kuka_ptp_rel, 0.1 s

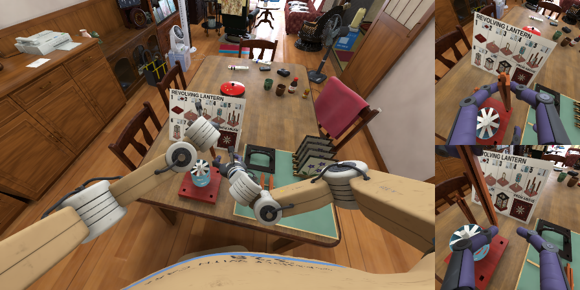R joints 44 18 -106 96 63 -69 132, 462 -104 955, 84 5 -54, 6 -100 0, 32, tips 0 -25 146, 0 24 147. L joints 46 -8 -66 75 16 -76 149, 541 -40 1049, 74 -9 -66, 4 -98 17, 11, tips 0 10 144, 0 -18 145. Torso joints 642. Base. Head -9 51. Camera 91 -13 1506, 62 -10 -78, -16 -99 0

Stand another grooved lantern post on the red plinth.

R: PTP_REL {A1 -4.18, A2 1.64, A3 6.31, A4 1.02, A5 -5.63, A6 -1.63, A7 1.93}
R: GRIP(32.1)
L: PTP_REL {A1 -0.60, A2 1.38, A3 -4.81, A4 -0.77, A5 0.57, A6 5.32, A7 -0.95}
L: GRIP(0.0)
